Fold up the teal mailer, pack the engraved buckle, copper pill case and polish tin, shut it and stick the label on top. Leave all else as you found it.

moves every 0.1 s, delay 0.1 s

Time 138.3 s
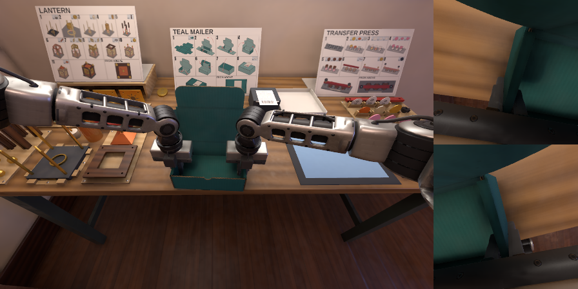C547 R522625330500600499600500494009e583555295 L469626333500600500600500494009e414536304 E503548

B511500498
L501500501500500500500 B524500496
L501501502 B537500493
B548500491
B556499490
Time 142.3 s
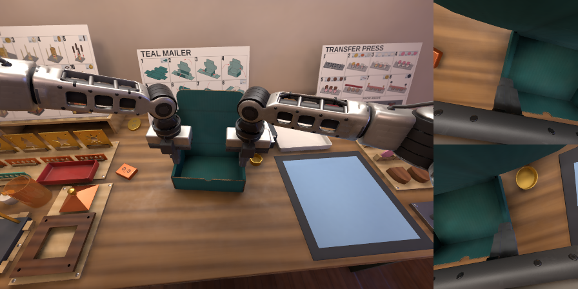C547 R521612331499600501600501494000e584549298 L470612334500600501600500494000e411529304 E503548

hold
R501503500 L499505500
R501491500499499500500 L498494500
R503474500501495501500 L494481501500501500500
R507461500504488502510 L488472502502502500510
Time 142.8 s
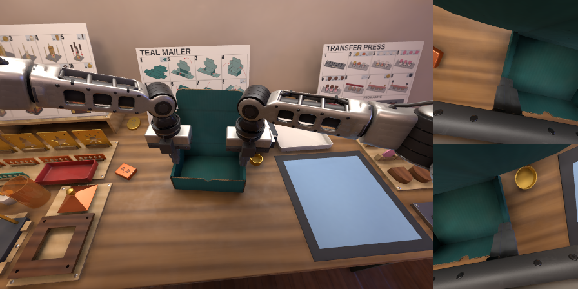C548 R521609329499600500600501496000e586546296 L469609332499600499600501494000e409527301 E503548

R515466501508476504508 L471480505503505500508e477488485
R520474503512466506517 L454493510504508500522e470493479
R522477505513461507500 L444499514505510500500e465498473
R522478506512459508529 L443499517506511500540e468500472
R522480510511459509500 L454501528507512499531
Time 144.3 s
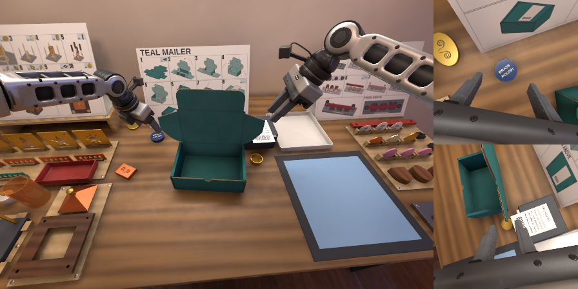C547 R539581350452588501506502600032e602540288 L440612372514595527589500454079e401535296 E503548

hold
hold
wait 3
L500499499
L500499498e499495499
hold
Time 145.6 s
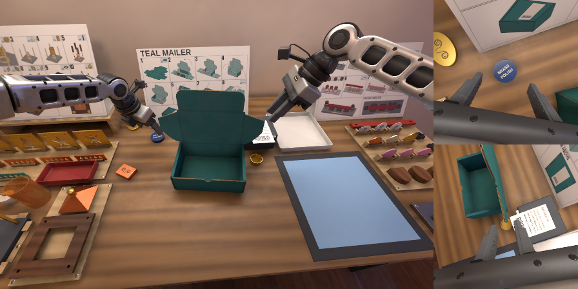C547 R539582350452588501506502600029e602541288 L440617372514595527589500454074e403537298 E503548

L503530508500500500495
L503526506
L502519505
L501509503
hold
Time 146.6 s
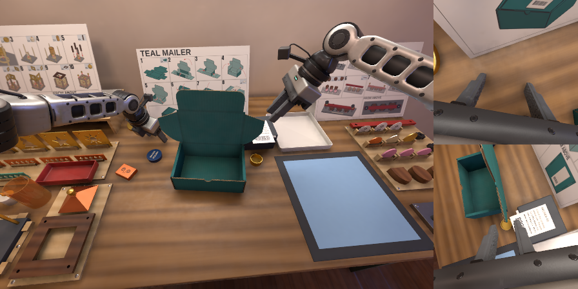C547 R539582350452588501506502600029e602541288 L442629375514595527589500454037e410545300 E503548

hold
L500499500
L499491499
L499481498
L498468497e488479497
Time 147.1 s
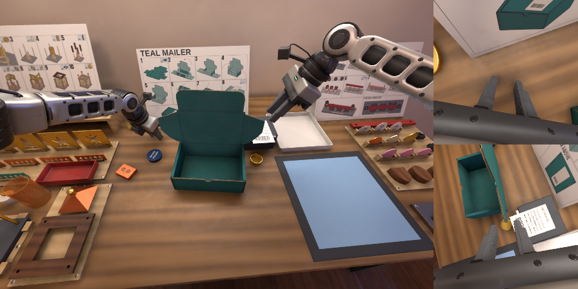C547 R539582350452588501506502600029e602541288 L441626375514595527589500454029e409544300 E503548

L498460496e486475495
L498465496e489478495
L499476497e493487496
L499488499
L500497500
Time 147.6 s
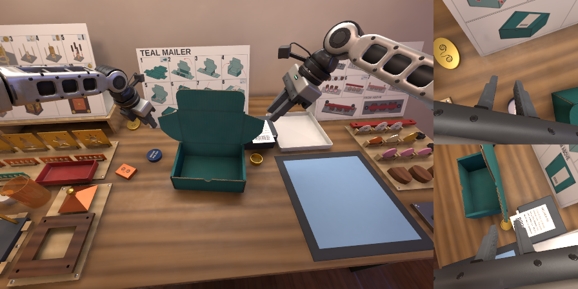C547 R539581350452588501506502600029e602540288 L440609373514595527589500454029e402533297 E503548

hold
hold
L501502489500502500500
L501503476500505500511
L501505460500508500500
L502507448500510500528e471495474
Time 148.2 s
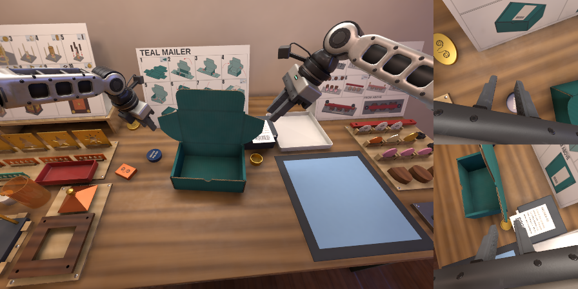C547 R539581350452588501506502600029e602540288 L441609368515595527587500451040e399532295 E503548

L502506454500509500500e477494478
L502504469500507500512e486498485
L501503485
hold
hold
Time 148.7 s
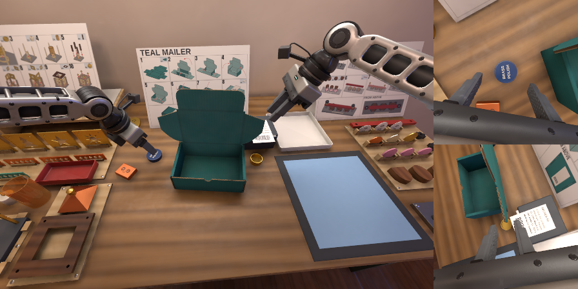C547 R539581350452588501506502600029e602540288 L442612348518595525579501439080e388531285 E503548

hold
L501510501
L502521503500500500495
L504528504
L504530505500500500494
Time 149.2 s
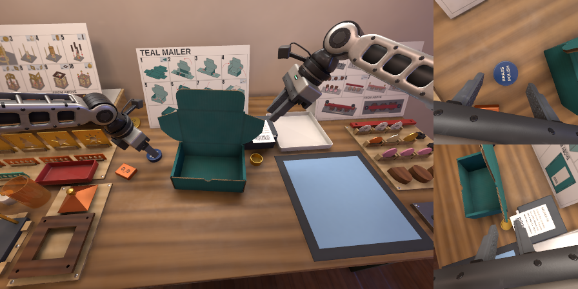C547 R539581350452588501506502600029e602540288 L442618349518595525579501439075e390533286 E503548

L504526505
L503518504
L502509502
hold
L500500500
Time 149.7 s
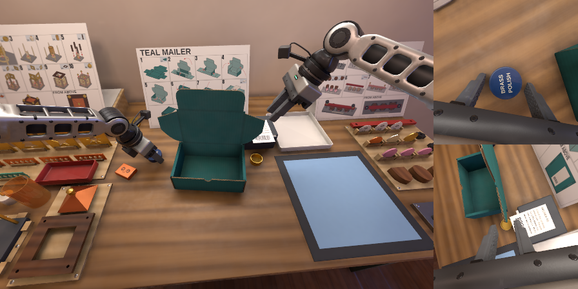C547 R539581350452588501506502600029e602540288 L444628351518595525579501439069e394539290 E503548

hold
L500500500500500500460
hold
hold
hold
L499495500
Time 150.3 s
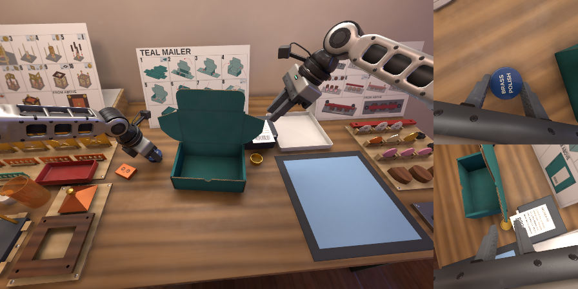C547 R539581350452588501506502600029e602540288 L444628351518595525579501439052e394539290 E503548

L499487499
L498474498e493484495
L497462496
L497461496
L498471497
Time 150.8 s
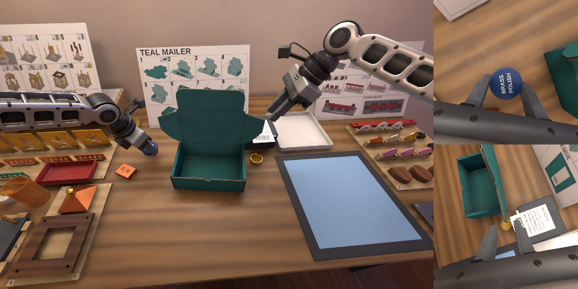C547 R539581350452588501506502600029e602540288 L443613350518595525579501439052e390531286 E503548

L499483499
L500493500
hold
hold
L500500500
L500495499
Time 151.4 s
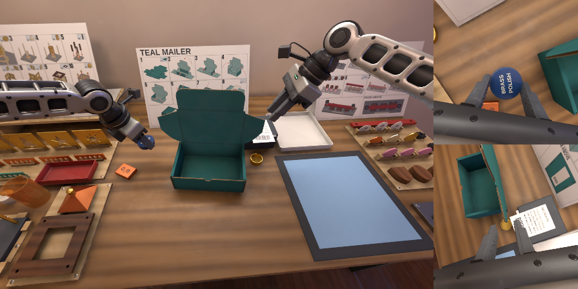C547 R539581350452588501506502600029e602540288 L443608349518595525579501439052e389530285 E503548

L500487498500499500500
L502484491500493502500
L505487478499483505500
L516492473500478506500
L533496479500479504500e518492520
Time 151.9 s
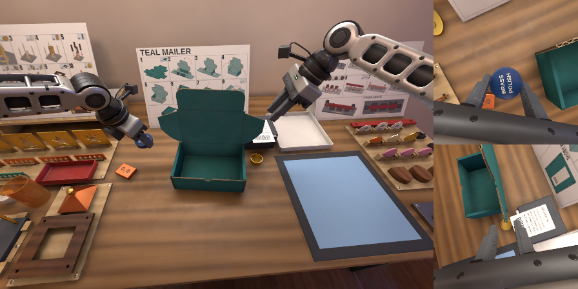C547 R539581350452588501506502600029e602540288 L445602343509596527589504454052e388526284 E503548

L549500489500482501500e533494533
L560501499500487499500e543499538
L564501503501491498500e549502536
L565501504501492497500
L565501505501491497500
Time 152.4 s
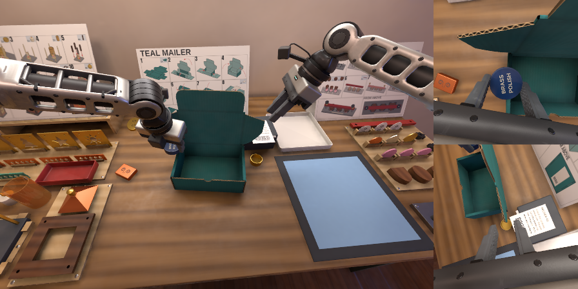C547 R539581350452588501506502600029e602541288 L475602340501596529598506479052e413526303 E503548

L565500505501491496500
L558504504501493497500e553507515
L545509503501495498500
L528521502501496498500
R500500500 L512537501
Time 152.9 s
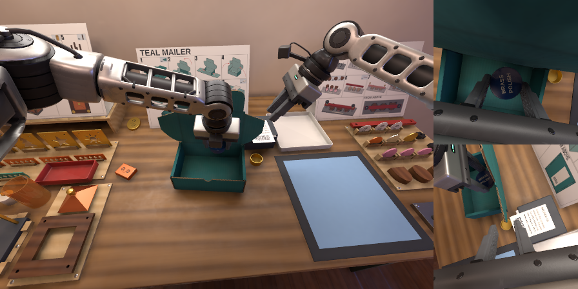C547 R539581350452588501506502600029e602540288 L505606342501595530600501493052e438532311 E503548

L502543501
L499537501e505520498
L499528500e506512499
L499521500e505510499
L500514499e503508499
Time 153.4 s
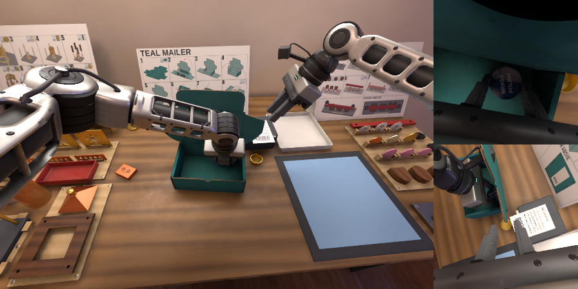C547 R539581350452588501506502600029e602540288 L507625342501595531600501494052e442542310 E503548

L499505500e499504499
L499501500500500500513
hold
hold
hold
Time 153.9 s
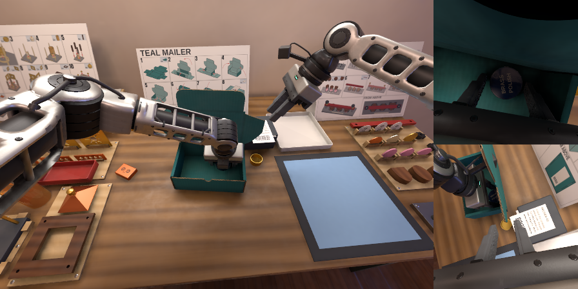C547 R539581350452588501506502600029e602540288 L506628342502595531600500494065e442544310 E503548

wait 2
L500494500
L500484500
L500470500
L500453501e493472503
L496451500e489468502
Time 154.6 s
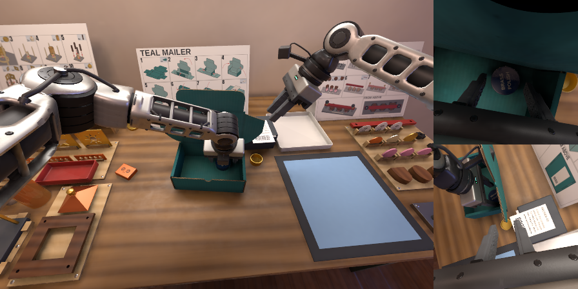C547 R539581350452588501506502600029e602540288 L506620342502595531600500494065e441540310 E503548

Re500498500 L490462498500501500500
L475478497500504500500
L456492494500506500500
L443501492499507500503
L437502492499508500500
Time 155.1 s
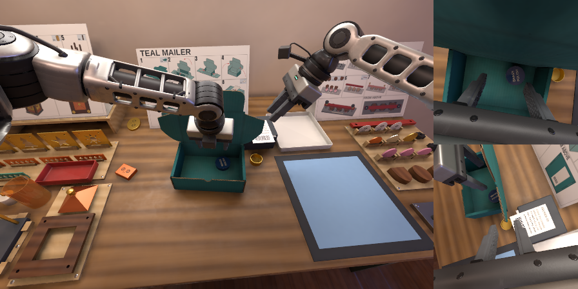C547 R539581350452588501506502600029e602540288 L495603340503595531599500488065e426528308 E503548

L436502491500509500504
L436502491500509501500e444495464
L435502491500508501503
L435502492500508500500
L435503491499508500503
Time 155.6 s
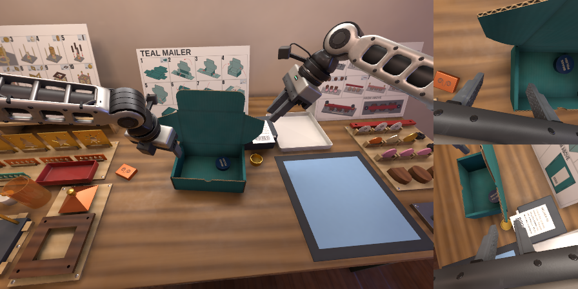C547 R539582350452588501506502600029e602540288 L459604336508595530596500472075e394527290 E503548

L435502491499508501500
L441504492500508501504
L452508494500507500500
L467513496500504500500
L485518498
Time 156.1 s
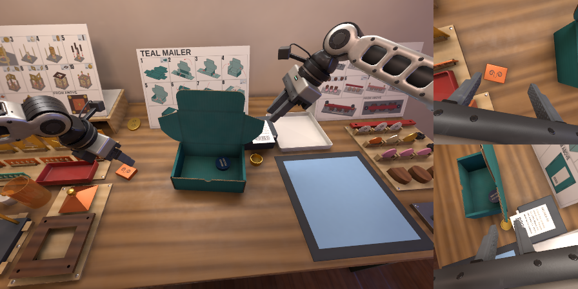C547 R539582350452588501506502600029e603541288 L425607331513595528591500458082e375530262 E503548

L496516499
L500507500500500501500
L500501500500500501503
hold
hold
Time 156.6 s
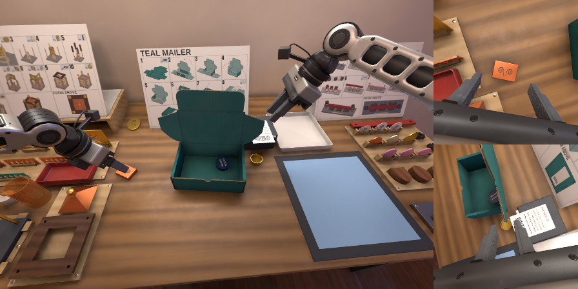C547 R539582350452588501506502600029e602540288 L423613330513595528590501457085e375531263 E503548

hold
hold
L501510502
L501521504500500500493e505501513
L501528505e507502517
L502530506500500500495
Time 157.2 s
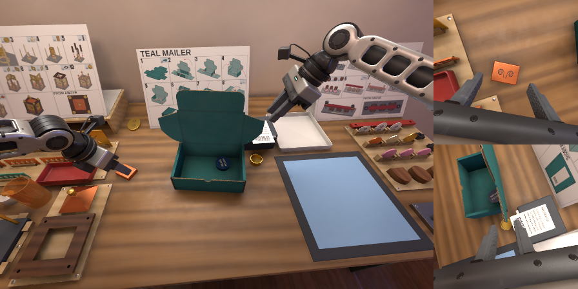C547 R539582350452588501506502600029e602541288 L423621332513595528590501457078e378532267 E503548

L502526506
L502518505
L501509503
hold
hold
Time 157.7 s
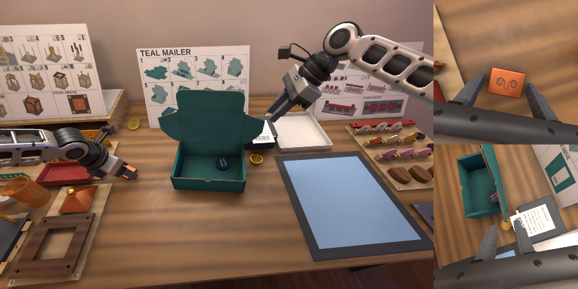C547 R539582350452588501506502600029e602540288 L424629334513595528590500457073e380535273 E503548

L500500500500500500460
L500500500
hold
hold
L500498499
L500491499
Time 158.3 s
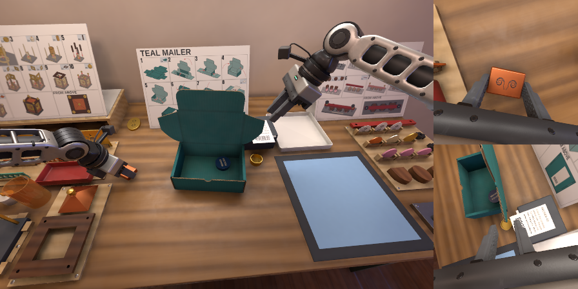C547 R539582350452588501506502600029e602540288 L424629334513595528590500457057e380535273 E503548

L499481499
L498468497
L498460495
L499465496
L499476498
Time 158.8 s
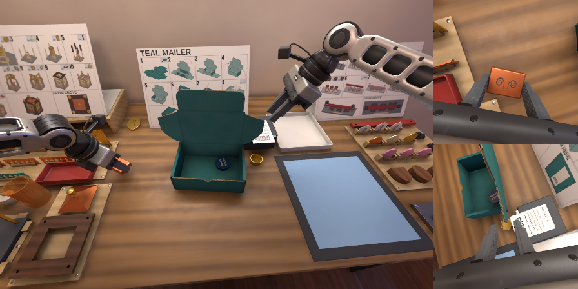C547 R539582350452588501506502600029e602540288 L423614333513595528590501457057e376531264 E503548

L499488499
hold
hold
hold
L501492501
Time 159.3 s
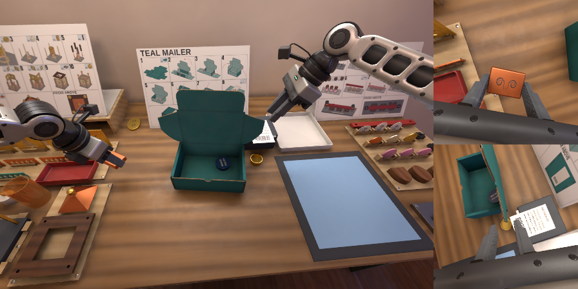C547 R539582350452588501506502600029e602540288 L423609332513595528590500457057e376530263 E503548

L504484501
L516484504500496501500
L531490508499491503500
L547494510499489504500
L557497509499488503500e532492552
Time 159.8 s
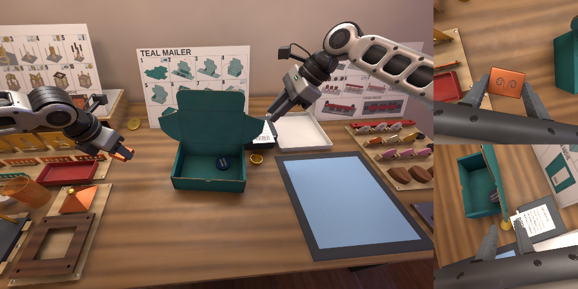C547 R539582350452588501506502600029e603540288 L433603335507596528594503465057e378529269 E503548

L561499502500489501500e539492551
L562500496500491500500
L562500492501493499500
L562501490501494498500
L562501489501495497500e548502531
